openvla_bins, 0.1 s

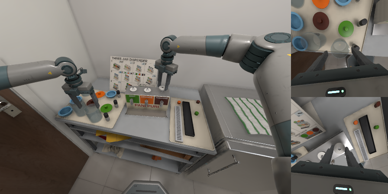R 116 -69 652, -1 74 67, 70 48 -53, 46. L -353 56 606, 0 74 67, 100 0 1, 100. Base. Head 2 42. Camera 582, 0 -74 -67

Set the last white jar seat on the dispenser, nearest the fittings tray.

128 130 130 128 128 128 86 128 128 128 128 128 128 199 128 128 128 128 128
